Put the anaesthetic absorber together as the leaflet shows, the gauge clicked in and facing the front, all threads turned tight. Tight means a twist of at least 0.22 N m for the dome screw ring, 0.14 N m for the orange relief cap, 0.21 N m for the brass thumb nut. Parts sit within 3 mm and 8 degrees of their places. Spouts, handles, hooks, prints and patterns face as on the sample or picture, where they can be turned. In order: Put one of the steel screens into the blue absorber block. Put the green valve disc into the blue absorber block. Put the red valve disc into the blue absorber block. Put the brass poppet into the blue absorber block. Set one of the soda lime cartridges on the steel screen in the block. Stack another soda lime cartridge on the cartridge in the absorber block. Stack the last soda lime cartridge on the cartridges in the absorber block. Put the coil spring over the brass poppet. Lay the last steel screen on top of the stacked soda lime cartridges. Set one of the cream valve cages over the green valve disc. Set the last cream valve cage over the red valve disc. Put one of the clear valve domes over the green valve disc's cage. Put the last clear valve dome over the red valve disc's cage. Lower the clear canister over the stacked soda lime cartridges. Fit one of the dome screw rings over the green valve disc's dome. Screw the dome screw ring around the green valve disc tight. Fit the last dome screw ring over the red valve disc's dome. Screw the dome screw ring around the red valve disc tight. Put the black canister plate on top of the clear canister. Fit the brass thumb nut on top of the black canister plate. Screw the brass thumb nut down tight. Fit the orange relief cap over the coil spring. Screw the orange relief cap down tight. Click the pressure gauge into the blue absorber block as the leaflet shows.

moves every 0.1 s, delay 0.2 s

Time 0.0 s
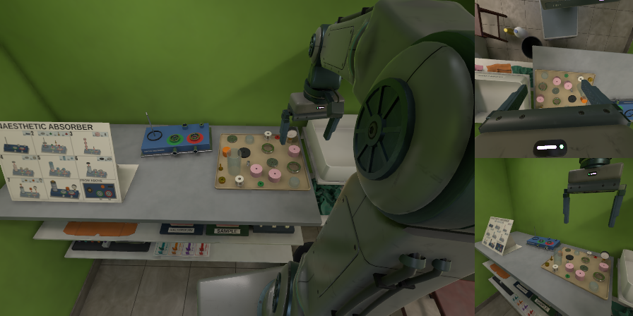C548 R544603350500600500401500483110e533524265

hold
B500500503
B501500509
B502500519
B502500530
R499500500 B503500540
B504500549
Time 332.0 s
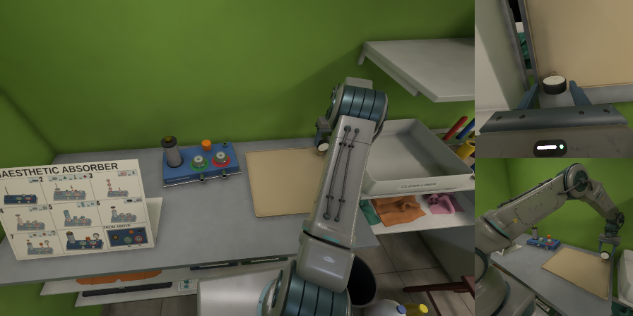C548 R591668415500600500401500489062e562573340

hold
hold
hold
R500500501500500500460
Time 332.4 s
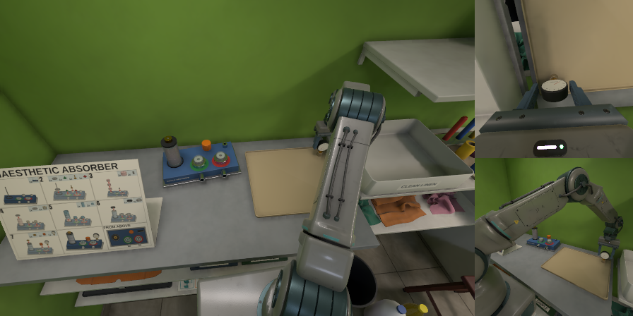C548 R591672415500600500401500489062e562575341

R500500500500500500460
R500500500500500500460
R500500500500500500490
R500498500500500500490
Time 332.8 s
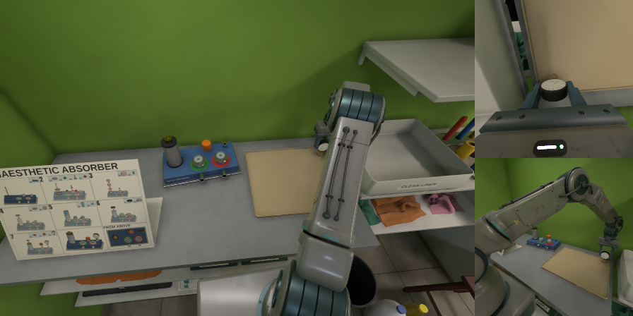C548 R591672415500600500401500489051e562575341

R500490500500500500490
R498481500
R490475500
R478475500500499500500
R463478501
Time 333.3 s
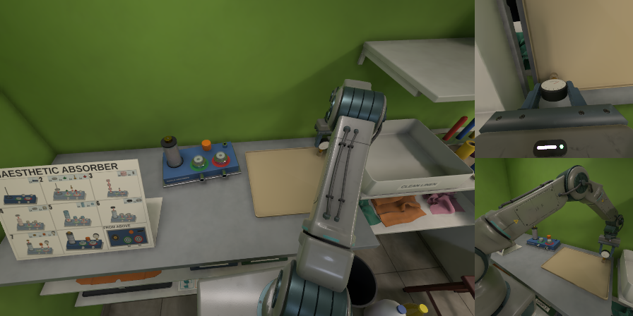C548 R591669415500600500401500489051e562573340

R453482501500498500500
R448486501500498500500
R447489501500498500500
R446491501500498500500
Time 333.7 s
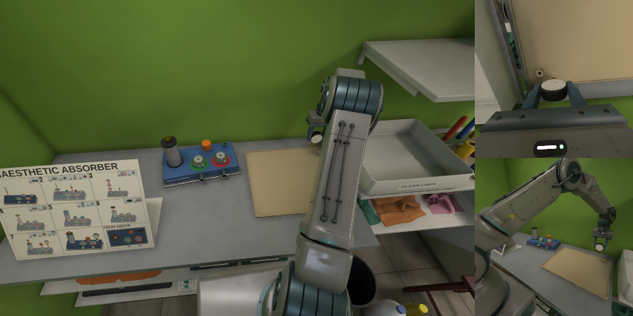C548 R578660415500600500401500487051e554565338

R446492501500497500500
R446492501
R446493501499498501500
R446494501499498501500
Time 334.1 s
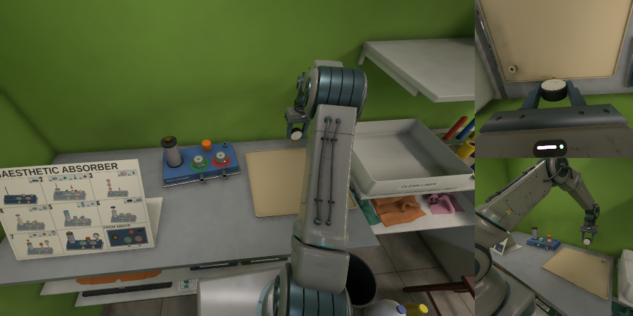C548 R556656415500600500401500484051e544560336

R446494501500497500500
R446494501
R445495501500498500500
R446496501500498501500
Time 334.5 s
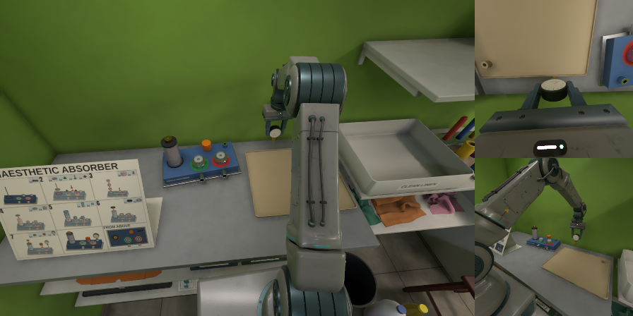C548 R534654415500600500402500481051e533558335

R446497501500497500500
R446498501
R446500501500498500500
R448503501500498501500
